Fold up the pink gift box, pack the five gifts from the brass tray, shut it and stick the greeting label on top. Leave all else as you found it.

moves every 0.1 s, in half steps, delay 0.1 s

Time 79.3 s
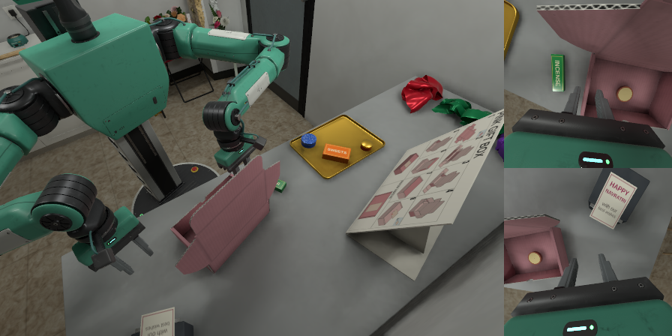C551 R430635292513598489435500424041e333604286 L486649357516598487435501424030e513601450

L552516567498484499527
L563520578497482500500
L559520574499484502500e513508574
L537512547500488500500
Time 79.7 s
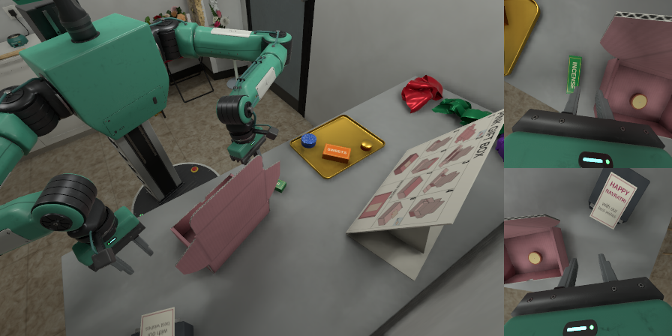C551 R430635293513598489435500424041e333604286 L495652369517598488442500418038e516603463

L512502517
hold
hold
hold
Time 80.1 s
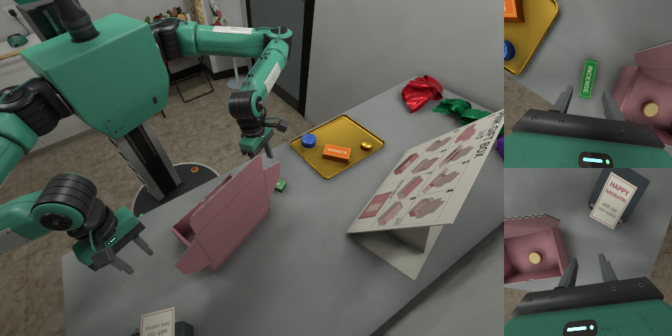C551 R430635293513598489435500424041e333604286 L500654374518598489447500415057e517603470

hold
hold
L511548496
L520596491
L516604492
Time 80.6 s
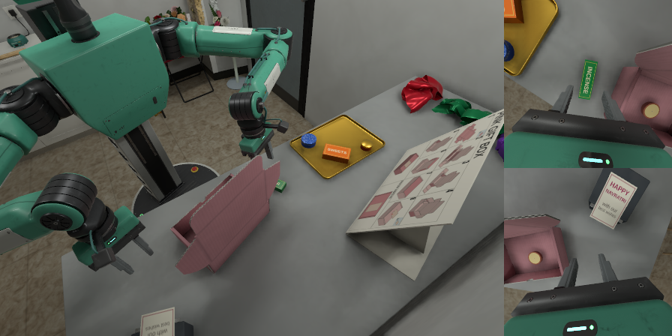C551 R430635293513598489435500424041e333604286 L501655374518598488447500415057e517605470

L508582496e493536492
L502546501
L498514503
hold
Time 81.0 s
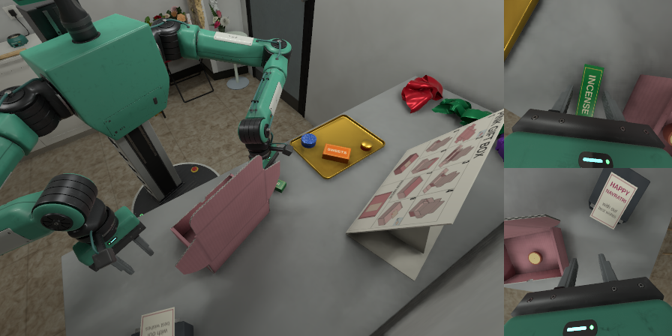C551 R430635293513598489435500424041e333604286 L504676373518598489447500415057e515613469

hold
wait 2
L500498503
hold
hold
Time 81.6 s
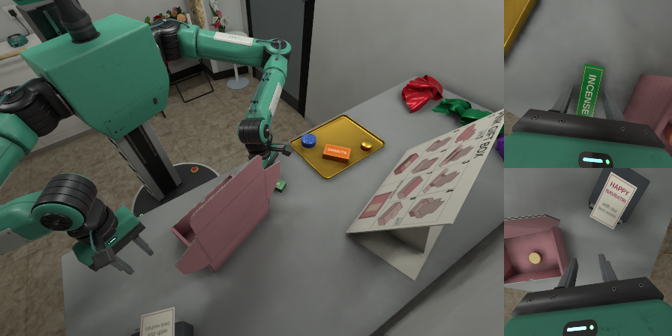C551 R430635293513598489435500424041e333604286 L504676373518598489447500415057e515613469

hold
L499498502500500500473
hold
hold
hold
